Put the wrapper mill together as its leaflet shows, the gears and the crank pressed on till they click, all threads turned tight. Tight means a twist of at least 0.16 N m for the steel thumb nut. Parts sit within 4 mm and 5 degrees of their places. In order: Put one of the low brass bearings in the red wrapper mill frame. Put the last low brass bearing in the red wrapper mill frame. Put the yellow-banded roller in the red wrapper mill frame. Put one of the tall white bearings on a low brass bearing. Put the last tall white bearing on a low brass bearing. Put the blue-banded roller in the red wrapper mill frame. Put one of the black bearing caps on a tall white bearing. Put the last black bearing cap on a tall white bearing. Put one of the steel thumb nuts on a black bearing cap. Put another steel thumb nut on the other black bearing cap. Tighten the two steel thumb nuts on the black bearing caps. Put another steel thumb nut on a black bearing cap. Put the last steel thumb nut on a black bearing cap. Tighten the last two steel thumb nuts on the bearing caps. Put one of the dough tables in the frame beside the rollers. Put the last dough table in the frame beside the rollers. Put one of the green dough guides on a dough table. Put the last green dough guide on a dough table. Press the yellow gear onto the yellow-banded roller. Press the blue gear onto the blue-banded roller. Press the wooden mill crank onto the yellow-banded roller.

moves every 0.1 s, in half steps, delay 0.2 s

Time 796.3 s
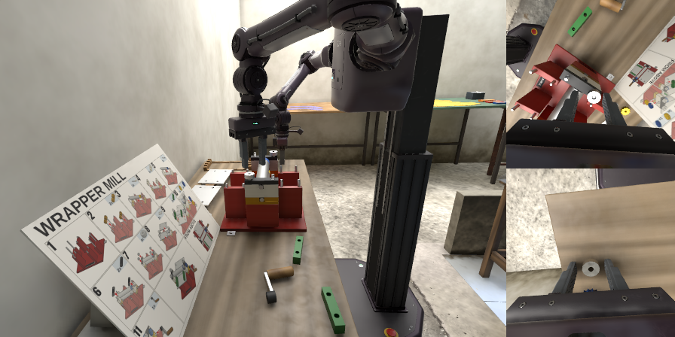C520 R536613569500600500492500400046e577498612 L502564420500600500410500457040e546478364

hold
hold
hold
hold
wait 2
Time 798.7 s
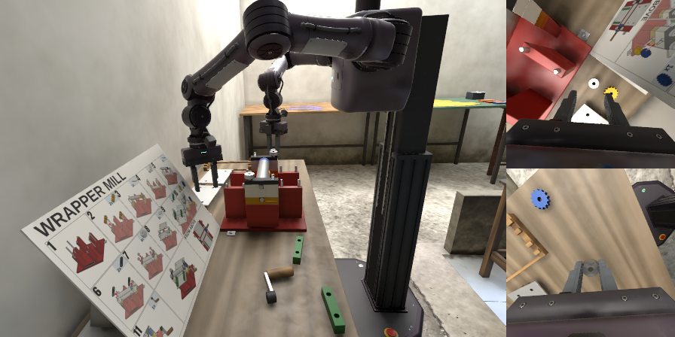C520 R521586527499600500592501462025e540491592 L464592440505600492410501457046e513488405

R467452396500414500500e440448404 L500538498
R469454397498414500500e454452399 L503518497
R468454399500414500500e465442396
R468454401500414500500e475450397
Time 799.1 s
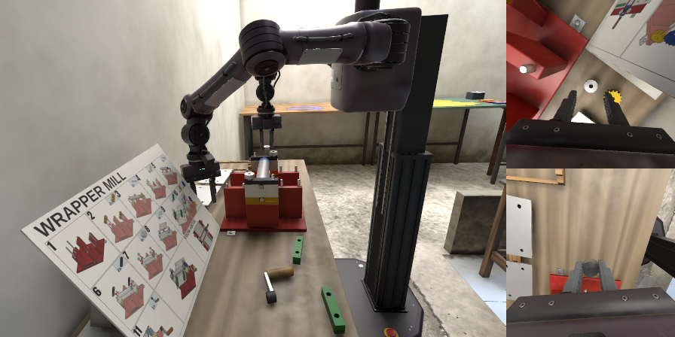C520 R513576504500600500596500528025e526478570 L463602440505599491410500457046e512494408

R469456405500416500500e485460405
R471462418498428500500
R478468432498440500500
R485480453500456502500
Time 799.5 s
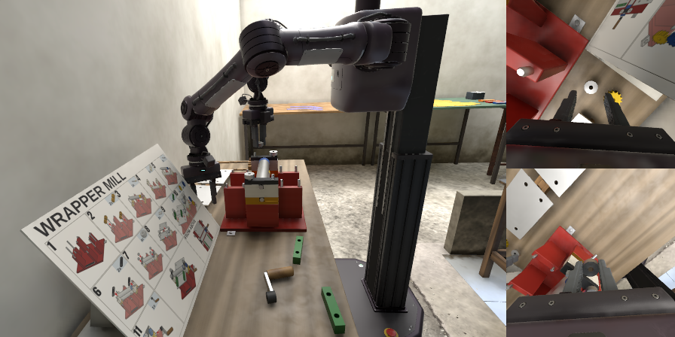C520 R505566481501600500558499582025e522468549 L463602440504599491410500457046e512494408

R490494468500472502500
R496512484498486500500
R499524498
R501518502
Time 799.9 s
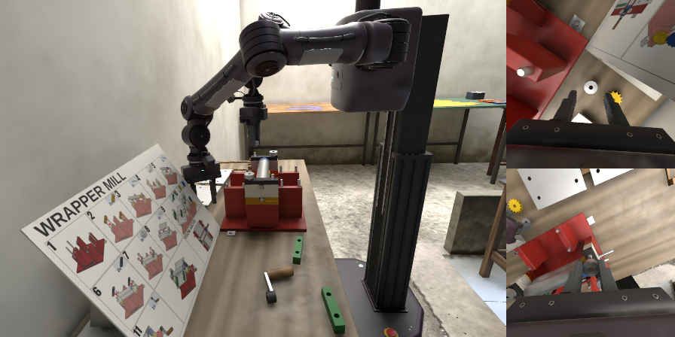C520 R503566475500600500541500591025e522467541 L463602440504599491410500457046e512494408

R503504503500500502500 L504498501
hold
hold
hold
